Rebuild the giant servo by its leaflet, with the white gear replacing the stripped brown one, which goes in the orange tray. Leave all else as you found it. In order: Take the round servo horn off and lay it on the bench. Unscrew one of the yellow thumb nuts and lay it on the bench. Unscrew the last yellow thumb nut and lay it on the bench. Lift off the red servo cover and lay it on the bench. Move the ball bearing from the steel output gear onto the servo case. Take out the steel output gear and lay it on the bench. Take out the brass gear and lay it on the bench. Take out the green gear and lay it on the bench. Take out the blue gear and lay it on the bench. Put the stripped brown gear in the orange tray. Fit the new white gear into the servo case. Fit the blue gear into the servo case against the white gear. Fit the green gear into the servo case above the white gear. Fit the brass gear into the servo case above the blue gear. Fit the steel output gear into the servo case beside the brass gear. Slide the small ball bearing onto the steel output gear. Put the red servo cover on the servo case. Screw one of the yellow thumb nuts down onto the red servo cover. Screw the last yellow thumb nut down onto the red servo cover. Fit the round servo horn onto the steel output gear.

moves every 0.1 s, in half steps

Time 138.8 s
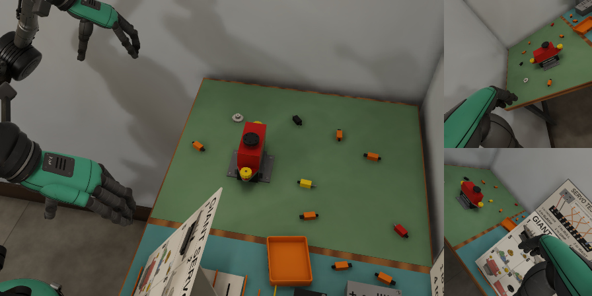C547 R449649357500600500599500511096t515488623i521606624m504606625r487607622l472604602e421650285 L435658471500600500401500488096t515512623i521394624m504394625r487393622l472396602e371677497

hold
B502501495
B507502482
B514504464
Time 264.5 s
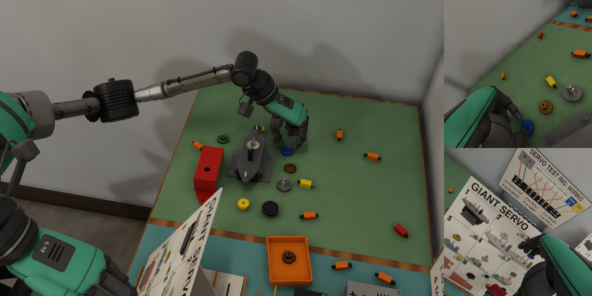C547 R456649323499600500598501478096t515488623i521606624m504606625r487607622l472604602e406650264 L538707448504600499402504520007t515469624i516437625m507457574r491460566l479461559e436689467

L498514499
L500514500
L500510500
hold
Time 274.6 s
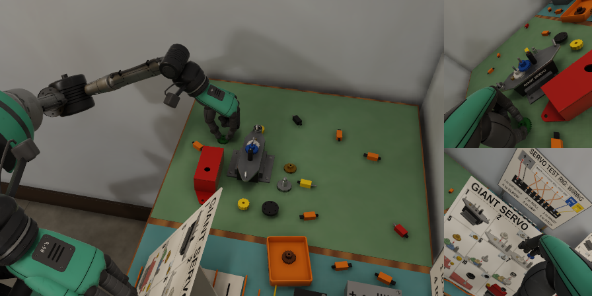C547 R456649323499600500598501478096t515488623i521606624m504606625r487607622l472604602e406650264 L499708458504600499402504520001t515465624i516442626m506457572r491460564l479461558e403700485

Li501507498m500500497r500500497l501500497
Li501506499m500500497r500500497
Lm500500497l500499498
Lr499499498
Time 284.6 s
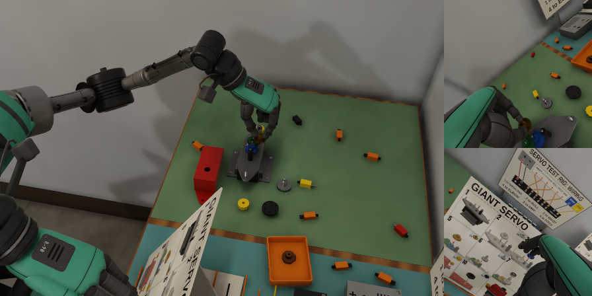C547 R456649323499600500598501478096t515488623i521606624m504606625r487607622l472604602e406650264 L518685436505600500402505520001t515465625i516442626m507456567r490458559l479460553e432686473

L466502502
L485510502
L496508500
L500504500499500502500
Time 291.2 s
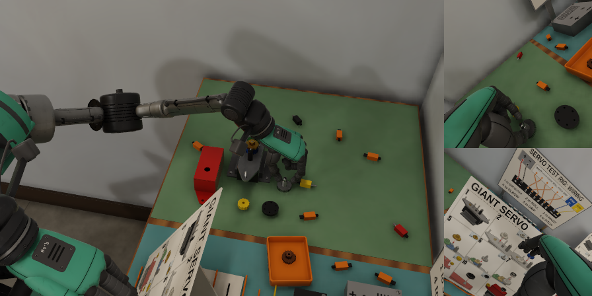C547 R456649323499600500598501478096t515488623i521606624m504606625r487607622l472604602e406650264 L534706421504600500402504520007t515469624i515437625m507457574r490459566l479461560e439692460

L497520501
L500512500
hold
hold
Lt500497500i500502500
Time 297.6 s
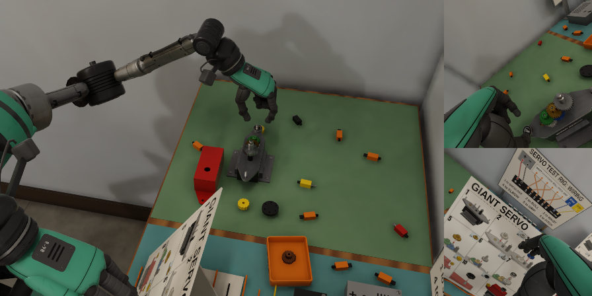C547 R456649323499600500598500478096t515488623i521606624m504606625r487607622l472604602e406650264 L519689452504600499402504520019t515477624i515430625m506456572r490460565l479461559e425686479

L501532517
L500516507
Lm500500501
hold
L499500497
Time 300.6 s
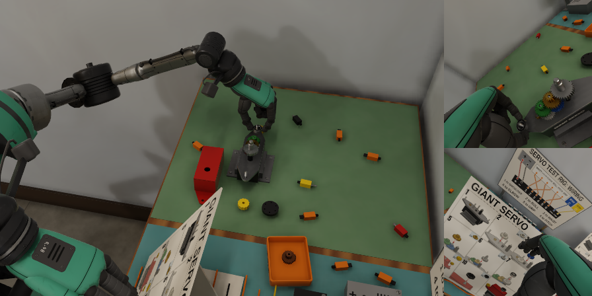C547 R456649323499600500598501478096t515488623i521606624m504606625r487607622l472604602e406650264 L520698454504600499402504520009t515471624i516438625m507456572r490460563l479461558e422688481

Lm500500497l501499497
Lm500500497r500500497
L500486500
L500466500m500500497r499499498l500499498
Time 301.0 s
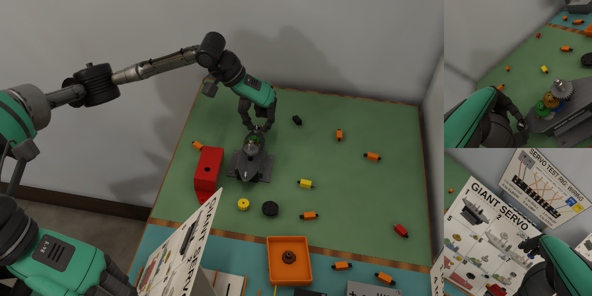C547 R456649323499600500598501478096t515488623i521606624m504606625r487607622l472604602e406650264 L520698454504600499402504520008t515471624i516438625m507456568r491460560l479460554e422688481

L498448492
L495442478
L490440459m500499498r500499499l500499499
L487444438
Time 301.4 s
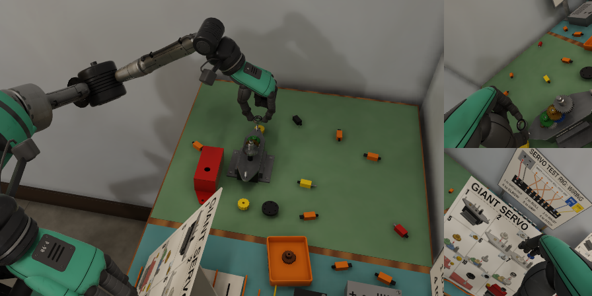C547 R456649323499600500598500478096t515488623i521606624m504606625r487607622l472604602e406650264 L519687450504600499402504520008t515471624i516438625m507456565r490459558l479459553e427685478

L483452424
L479464419
L482482430
L487504449
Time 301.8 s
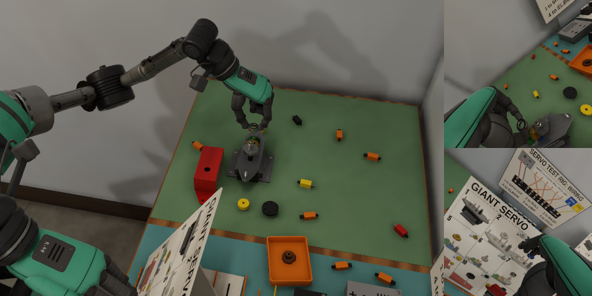C547 R456649323499600500598501478096t515488623i521606624m504606625r487607622l472604602e406650264 L516680436504600499402504520009t515471624i516438625m507455564r490458558l479458552e433685473

L495516471
L497518489
L499512497
hold
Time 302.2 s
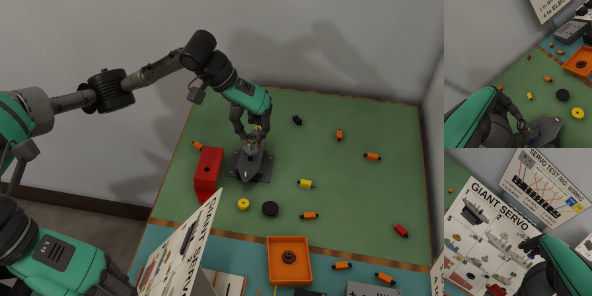C547 R456649323499600500598501478096t515488623i521606624m504606625r487607622l472604602e406650264 L515683431504600499402504520009t515471624i516438625m507455564r490458558l479458552e432686472

hold
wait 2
L497500501
L496500502
L497502501
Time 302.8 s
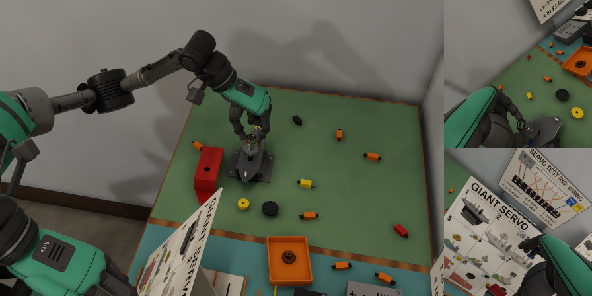C547 R456649323499600500598501478096t515488623i521606624m504606625r487607622l472604602e406650264 L514683431504600499402504520009t515471624i516438625m507455564r490458558l479458552e432686473

L498506499
L500510500
L499510502
L499510502
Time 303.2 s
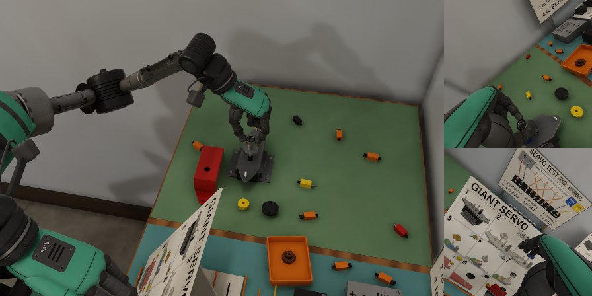C547 R456649323499600500598501478096t515488623i521606624m504606625r487607622l472604602e406650264 L514684431504600499402504520009t515471624i516438625m507455564r490458558l479458552e431687473

L498510499e491498506
L500512500
L500512500
L500514500
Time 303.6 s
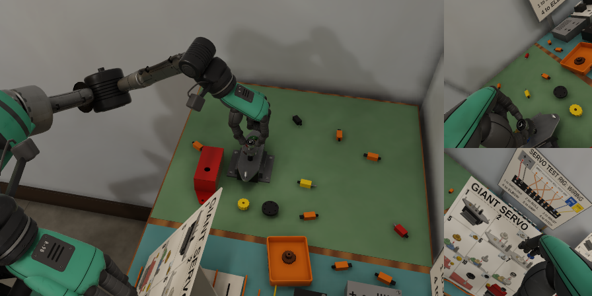C547 R456649323500600500598500478096t515488623i521606624m504606625r487607622l472604602e406650264 L514687431504600499402504520009t515471624i516438625m507455564r490458558l479458552e430687474

L500510500
L500510500
L497510501
L497510501
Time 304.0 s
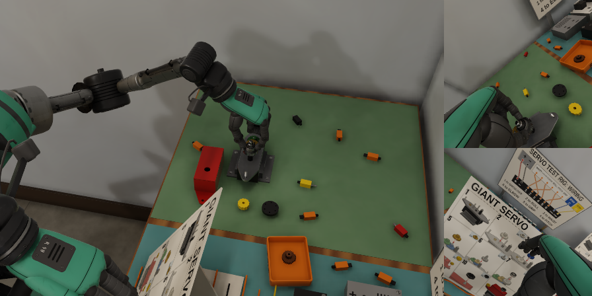C547 R456649323499600500598501478096t515488623i521606624m504606625r487607622l472604602e406650264 L514689431504600499402504520009t515471624i516438625m507455564r490458558l479458552e429688475

L498508499
hold
L500500500
hold
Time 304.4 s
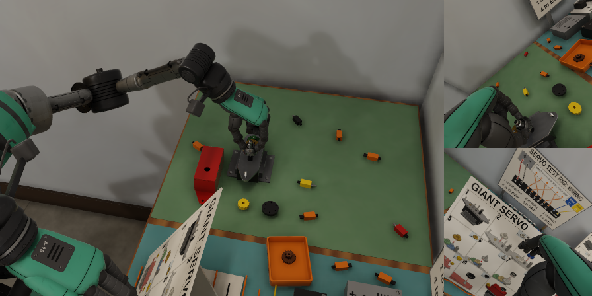C547 R456649323500600500598500478096t515488623i521606624m504606625r487607622l472604602e406650264 L514690431505600499402505520009t515470624i516438625m507455564r490458558l479458552e429688475

L500500500
hold
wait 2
Lt501496499i500505499
Lt500499500i500501500
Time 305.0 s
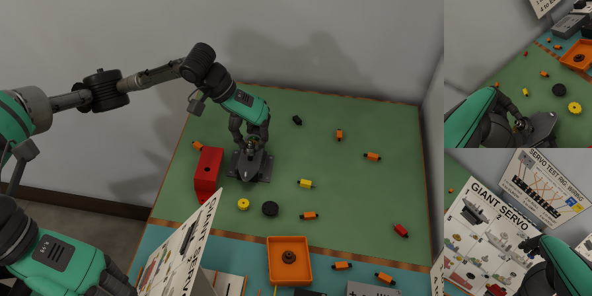C547 R456649323499600500598500478096t515488623i521606624m504606625r487607622l472604602e406650264 L514690431504600499402504520009t515470624i515438625m507455564r490458558l479458552e429688475

Lt500501500i500499500
Lt500501500i500499500
Lt500502500i500498500
Lt500503500i500497500
Lt500503500
hold
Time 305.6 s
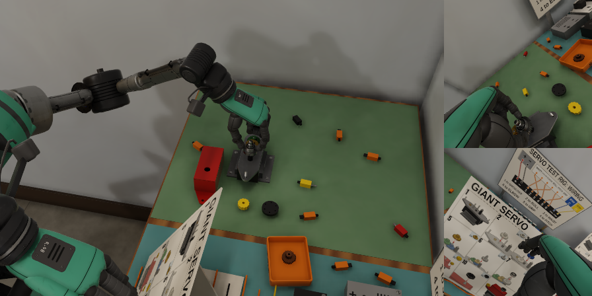C547 R456649323499600500598501478096t515488623i521606624m504606625r487607622l472604602e406650264 L514690431504600499402504520014t515474624i515434626m507455564r490458558l479458552e429688475

L500496500t500503500i500497500m500500502r500501502l500501501
L500486500t501508500i500491500m500501505
L498472499t501513500i500486500m499500506l501503503
L494454499t500513500i500486500m499500506r500500502l501503503
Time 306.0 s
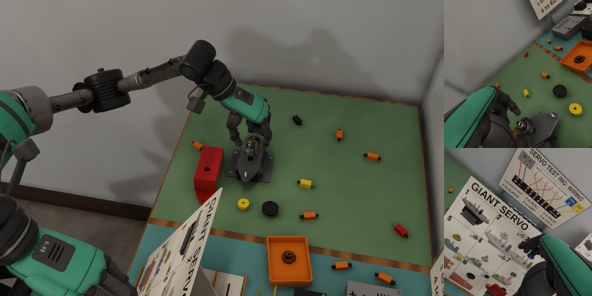C547 R456649323499600500598501478096t515488623i521606624m504606625r487607622l472604602e406650264 L514687431504600499402504520026t515482624i515425626m507456569r490459560l479460554e430687474

L485448498m500500505l500501505
L463466496501500503500r500500502
L445490494r500500502
L433512494500500504500r500500502
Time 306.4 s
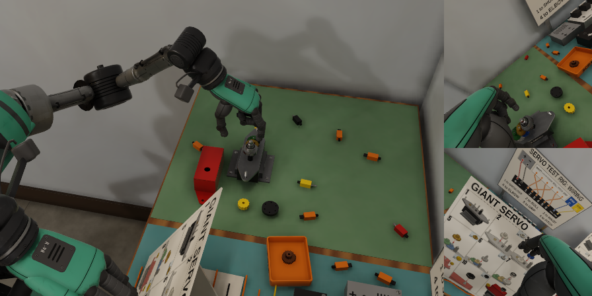C547 R456649322499600500598501478096t515488623i521606624m504606625r487607622l472604602e406650264 L508681430503600500402503520039t515490624i515416626m507456574r490459562l478461558e429685476

L433524494500500504500r500500502l501500501
L434536492r500500502
L443542493500500504500r500500502
L458552495
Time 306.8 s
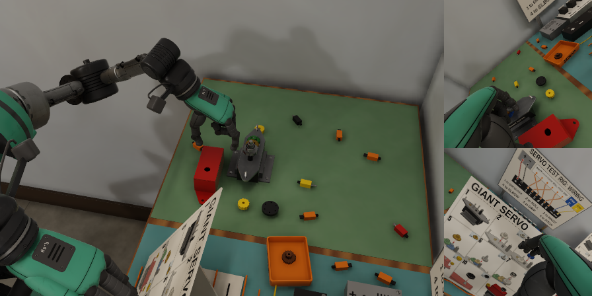C547 R456649323499600500598501478096t515488623i521606624m504606625r487607622l472604602e406650264 L494687429501600500402502520039t515491624i515416626m507456574r490459565l479461559e419686483

L476552497501500503500r500501501
L490536501
L497516501
hold
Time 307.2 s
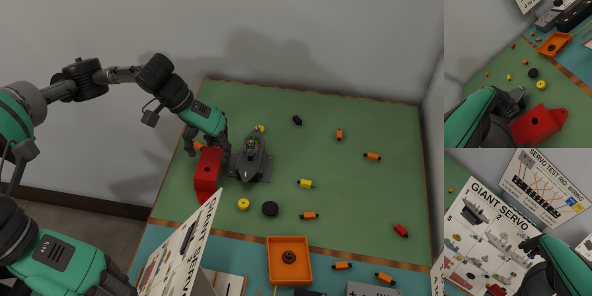C547 R456649323499600500598501478096t515488623i521606624m504606625r487607622l472604602e406650264 L491695428501600500402501520039t515491624i515416626m507456574r490460566l479461559e414688485

hold
L500500500
hold
L500502500
L502504501
L503510499500498500500
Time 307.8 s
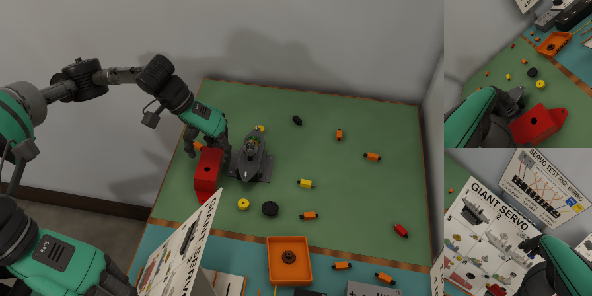C547 R456649323499600500598500478096t515488623i521606624m504606625r487607622l472604602e406650264 L492696428500600500402500520039t515491624i515416626m507456574r490460566l479461559e414688485

L502516501
L500518500
L500518500
L498518499
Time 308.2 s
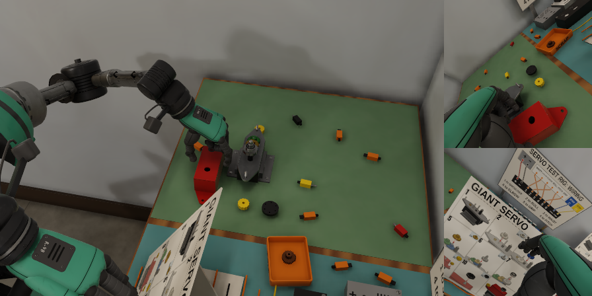C547 R456649323499600500598501478096t515488623i521606624m504606625r487607622l472604602e406650264 L492699428500600500402500519039t515491624i515416626m507456574r490460566l479461559e413689486

L498518499
L500516500
hold
hold
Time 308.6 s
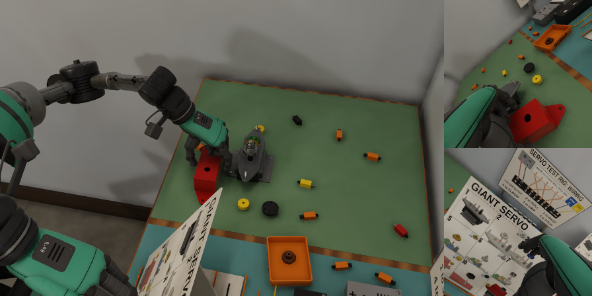C547 R456649323499600500598501478096t515488623i521606624m504606625r487607622l472604602e406650264 L492702428500600500402500519039t515491624i515416626m507456574r490460566l479461559e412690486

Lt500499501
Lt500495501i499504500
Lt500495500
Lt500497500i500505500
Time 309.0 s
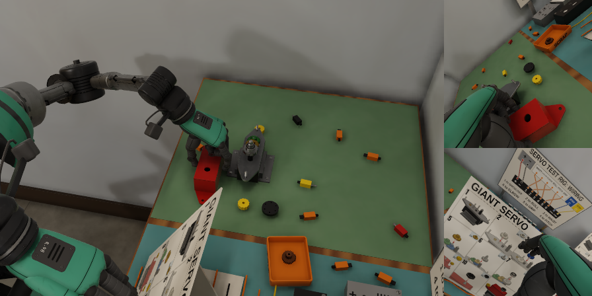C547 R456649323499600500598500478096t515488623i521606624m504606625r487607622l472604602e406650264 L492702428500600500402500519034t515487625i515419626m507456574r490460566l479461559e412690486

Lt500497500i500505500
Lt500497500i500505500
Lt500496500i500506500
Lt500501500i500503500
Lt501494499i501507499
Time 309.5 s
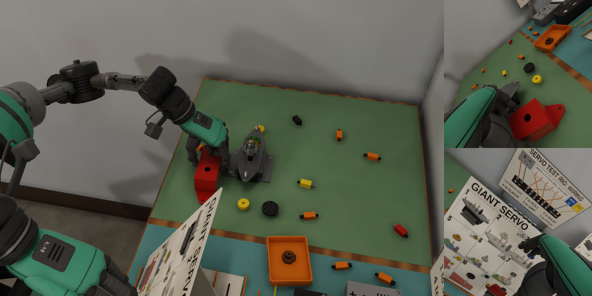C547 R456649323499600500598501478096t515488623i521606624m504606625r487607622l472604602e406650264 L492702428500600500402500519030t515485625i515424626m507456574r490460566l479461559e412690486

Lt501485497i502515497m500500497r500500497l500500498
Lt502477495i503521495l501500497
Lm500500497r500500497
Lt501477495i502523494m500500497r500500497l501499497
Li502523494m500500497r500500497
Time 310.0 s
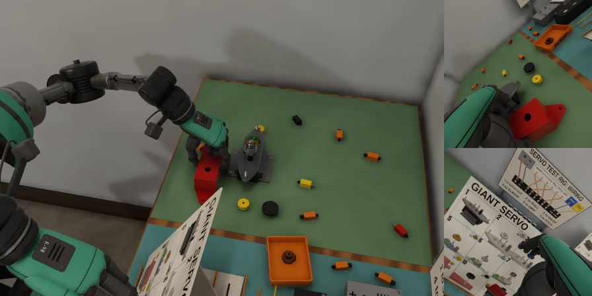C547 R456649323499600500598501478096t515488623i521606624m504606625r487607622l472604602e406650264 L492702428500600500402500519027t515483624i515426625m507456570r490460562l479461556e412690486

Lm500500497r500500497l500500498
Lm500500497r500500497l500500498
L498494499
L500488500m500500497r500499498l500499498
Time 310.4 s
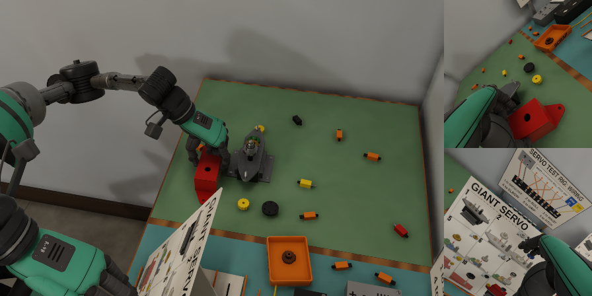C547 R456649323499600500598501478096t515488623i521606624m504606625r487607622l472604602e406650264 L492702428500600500402500519027t515483624i514426625m507456566r491460559l479461553e412690486

L502468501
L508442502
L520420505m500499498r499499499l500499499
L534410509
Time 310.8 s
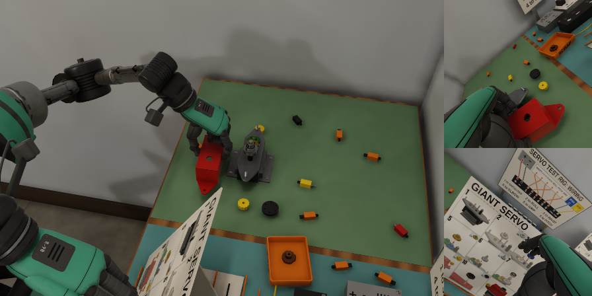C547 R456649323500600500598500478096t515488623i521606624m504606625r487607622l472604602e406650264 L494692429500600500402500519027t515483624i514426625m507456563r490459557l479459552e417687484

L547412515500502500500
L559418518r500499499l500499499
L569432521
L573446522
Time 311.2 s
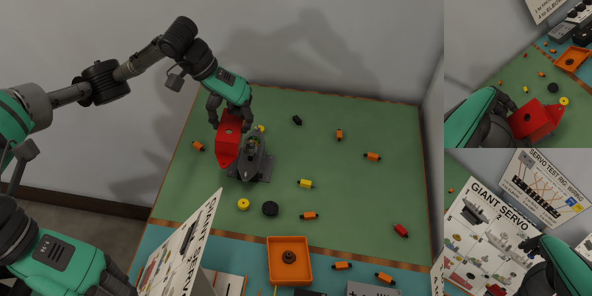C547 R456649323500600500598500478096t515488623i521606624m504606625r487607622l472604602e406649264 L506675433500600500402500519027t515483624i514426625m507455562r490458556l478458551e431682475

L563478520
L545510514501500498500
L525536509
L510548504
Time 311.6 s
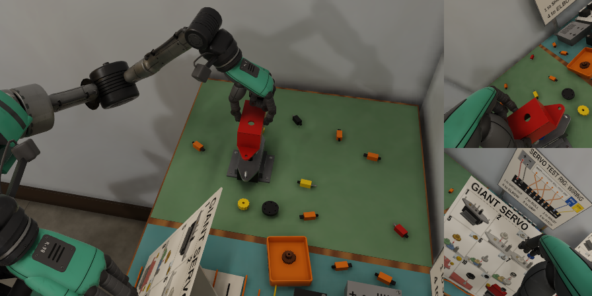C547 R456649323499600500598500478096t515488623i521606624m504606625r487607622l472604602e406650264 L516676436499600500402499520027t515483624i514426625m507455562r490458556l478458551e435681471

L499550502
L497546501
L500530500
hold
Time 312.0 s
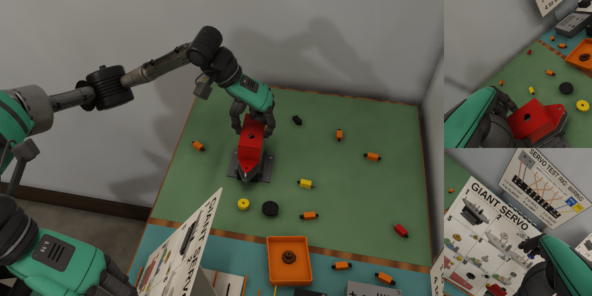C547 R456649323499600500598501478096t515488623i521606624m504606625r487607622l472604602e406650264 L516685436500600500402500520027t515483624i514426625m507455562r490458556l478458551e432685473

hold
hold
L497498501
L497500501500502500500
L497500501
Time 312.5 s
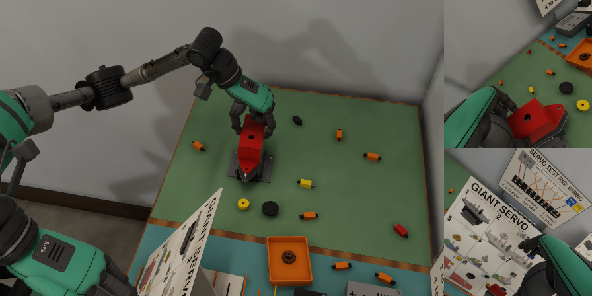C547 R456649323499600500598501478096t515488623i521606624m504606625r487607622l472604602e406650264 L516685436500600500402500520027t515483624i514426625m507455562r490458556l478458551e431685474

L497500501
L497502501
L499506502
L500510500
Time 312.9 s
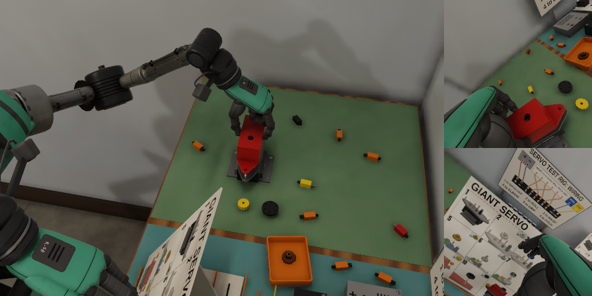C547 R456649323499600500598501478096t515488623i521606624m504606625r487607622l472604602e406650264 L515686436500600500402500521027t515483624i514426625m507455562r490458556l478458551e431685474

L500512500
L498510499
L497510501
L499512502
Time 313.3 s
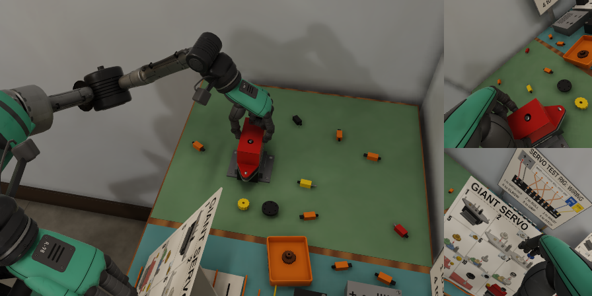C547 R456649322499600500598501478096t515488623i521606624m504606625r487607622l472604602e406650264 L515688436500600500402500521027t515483624i514426625m507455562r490458556l478458551e430686475

L500512500
L500512500
L498510499
L498508499
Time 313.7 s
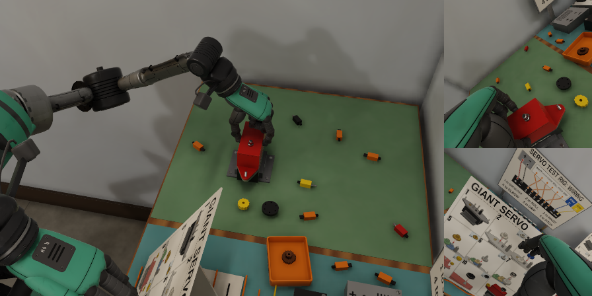C547 R456649323499600500598501478096t515488623i521606624m504606625r487607622l472604602e406650264 L515691436500600500402500521027t514483624i514426625m507455562r490458556l478458551e429687475

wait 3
Lt501489498i502512498
Lt500499500i500500501
Lt500501500i500499500
Lt500501500i500499500
